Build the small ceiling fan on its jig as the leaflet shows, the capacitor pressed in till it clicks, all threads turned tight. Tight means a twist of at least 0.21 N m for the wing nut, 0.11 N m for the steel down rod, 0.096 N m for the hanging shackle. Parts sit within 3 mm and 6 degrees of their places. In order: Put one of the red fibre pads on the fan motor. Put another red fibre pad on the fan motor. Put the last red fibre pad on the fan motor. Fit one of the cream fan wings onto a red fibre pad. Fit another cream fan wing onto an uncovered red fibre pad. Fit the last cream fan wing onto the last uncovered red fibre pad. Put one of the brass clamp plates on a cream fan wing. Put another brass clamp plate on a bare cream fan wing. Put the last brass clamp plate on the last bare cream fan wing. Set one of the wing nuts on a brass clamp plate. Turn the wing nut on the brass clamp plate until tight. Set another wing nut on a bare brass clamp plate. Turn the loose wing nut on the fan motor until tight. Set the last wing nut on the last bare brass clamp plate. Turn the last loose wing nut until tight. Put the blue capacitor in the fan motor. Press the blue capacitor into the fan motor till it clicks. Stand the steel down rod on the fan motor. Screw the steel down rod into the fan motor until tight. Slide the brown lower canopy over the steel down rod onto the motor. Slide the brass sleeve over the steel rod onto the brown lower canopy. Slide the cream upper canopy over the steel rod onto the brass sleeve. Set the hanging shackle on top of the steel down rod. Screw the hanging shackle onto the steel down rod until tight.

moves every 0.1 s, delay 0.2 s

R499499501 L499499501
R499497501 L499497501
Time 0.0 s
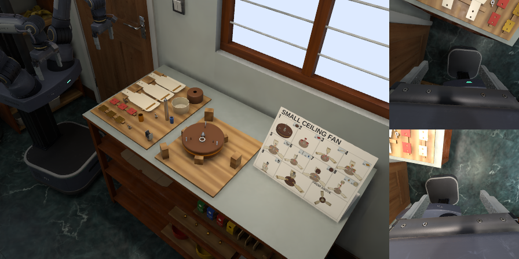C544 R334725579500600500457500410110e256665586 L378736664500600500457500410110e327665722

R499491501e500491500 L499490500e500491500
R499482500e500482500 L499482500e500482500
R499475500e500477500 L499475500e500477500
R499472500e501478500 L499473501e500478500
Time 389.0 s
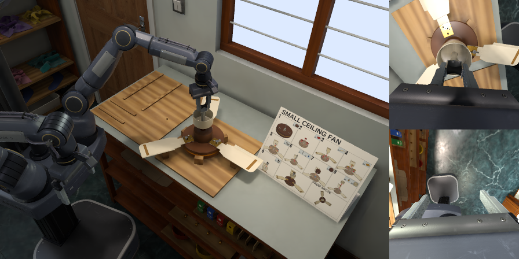C544 R413704401500600500460500408110e334644406 L508740529500600500402500482033e433664548

hold
hold
hold
hold
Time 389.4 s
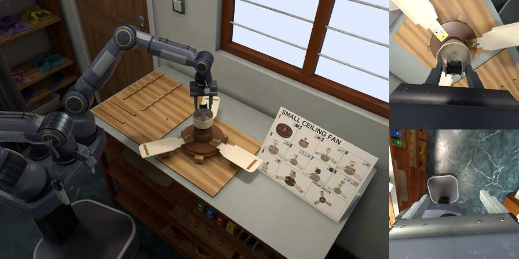C544 R413704401500600500460500408110e334644406 L508740529500600500400500496048e434664549

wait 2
L499499500500475500500
L499499500500451500500e500499496
L499499500500439500500
L498499500500438500500
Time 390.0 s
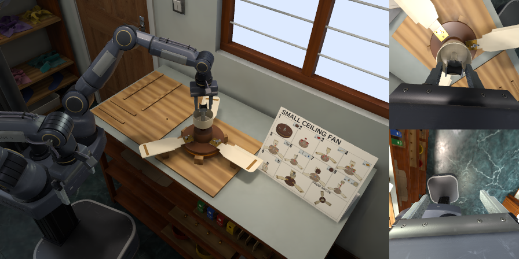C544 R413704401500600500460500408110e334644406 L508740529500600499407499463048e434664548

L498499500500438500500
L498499500500437501500
L499499500500439501500
L499499500501438501500
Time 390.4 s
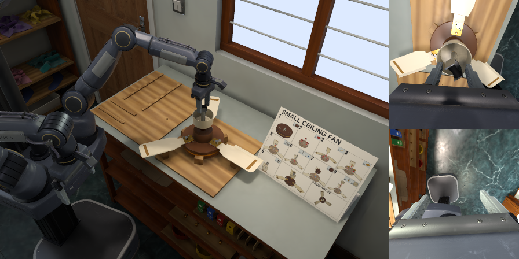C544 R413704401500600500460500408110e334644406 L508740530500600499472499404048e433662544

L499499500501438500500
L499499500500439500500
L499499500500438500500
L499499500500438500500
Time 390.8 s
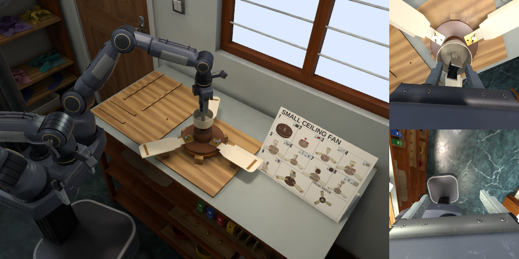C544 R413704401500600500460500408110e334644406 L508740529500600499557499418048e433661540

L499499500500438500500
L498499500500442501460
L498499500500463501460
L499499500500486500460
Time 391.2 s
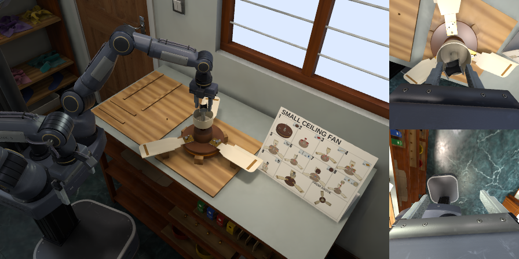C544 R413704401500600500460500408110e334644406 L508740530500600499598500482048e432660535

hold
hold
L499500500501500500464
L499500500500504500500
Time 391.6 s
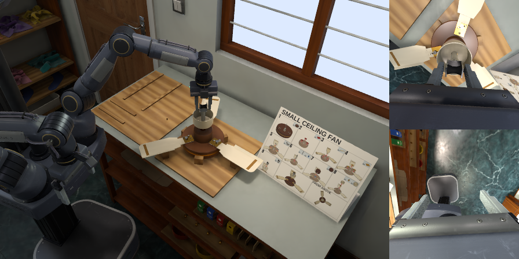C544 R413704401500600500460500408110e334644406 L508740529500600499600500504034e432660534

L499500500500525500500
L499500500500548499500
L499500500500560499500
L499500500500561499500
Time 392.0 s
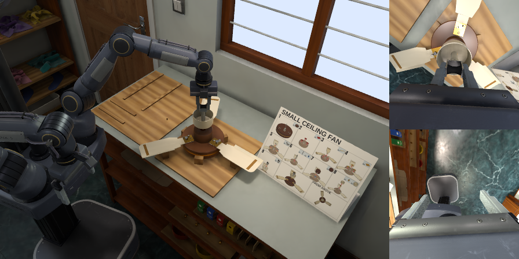C544 R413704401500600500460500408110e334644406 L508740529499600499598500481033e433660536

L499500500499562499500
L499500500499561499500
L499500500499562499500e501504514
L499499500499561499500
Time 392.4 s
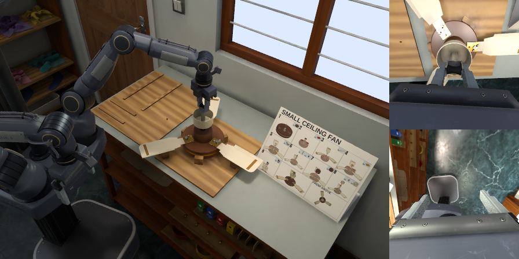C544 R413704401500600500460500408110e335644406 L508740529499600499547500412033e433661540

L499499500499562500500
L499499500499561500500
L498499500499562500500
L498499500498563500500
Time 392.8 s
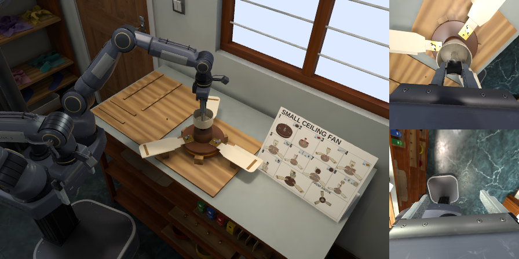C544 R413704401500600500460500408110e334644406 L508740529499600500452500412033e433663545

L499499500498562500500
L499499500499557500515
L498499500499538500500
L499499500499517500500
